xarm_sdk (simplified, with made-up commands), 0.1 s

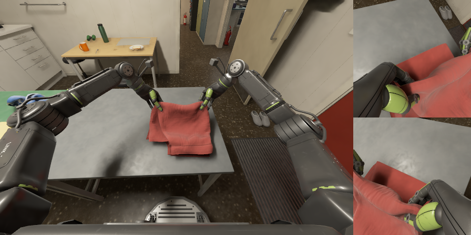R 531 -120 924, -62 48 -63, 78 24 -58, 5, tips 15 36 125, 21 56 126, 3 55 125, -13 51 122, -28 51 109. L 521 75 922, -60 -50 -63, -79 21 58, 3, tips 16 -40 123, 21 -59 126, 4 -58 125, -13 -55 122, -28 -54 109. Base. Head 0 48. Camera 103 0 1324, 67 0 -74, 0 -100 0
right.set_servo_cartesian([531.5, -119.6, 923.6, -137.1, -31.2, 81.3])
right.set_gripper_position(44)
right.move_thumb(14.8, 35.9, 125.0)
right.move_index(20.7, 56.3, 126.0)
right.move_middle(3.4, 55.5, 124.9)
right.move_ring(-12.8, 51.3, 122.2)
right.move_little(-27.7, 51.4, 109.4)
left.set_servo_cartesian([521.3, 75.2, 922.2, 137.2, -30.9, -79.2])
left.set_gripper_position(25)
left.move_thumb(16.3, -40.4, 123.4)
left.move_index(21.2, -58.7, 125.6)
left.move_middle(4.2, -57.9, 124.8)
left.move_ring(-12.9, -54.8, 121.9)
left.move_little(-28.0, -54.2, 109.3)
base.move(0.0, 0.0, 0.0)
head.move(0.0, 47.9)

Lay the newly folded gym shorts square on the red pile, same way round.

right.set_servo_cartesian([539.7, -119.6, 915.4, -136.9, -31.1, 81.2])
right.set_gripper_position(0)
right.move_thumb(16.4, 54.0, 118.9)
right.move_index(20.5, 45.8, 122.3)
right.move_middle(3.8, 51.5, 123.2)
right.move_ring(-12.4, 50.4, 121.8)
right.move_little(-27.6, 51.4, 109.4)
left.set_servo_cartesian([529.5, 76.1, 915.1, 136.6, -30.8, -78.4])
left.set_gripper_position(0)
left.move_thumb(19.1, -67.5, 110.3)
left.move_index(20.0, -40.8, 118.4)
left.move_middle(4.5, -51.0, 121.7)
left.move_ring(-12.7, -53.5, 121.3)
left.move_little(-27.9, -54.6, 109.3)
base.move(-0.1, 0.0, 0.0)
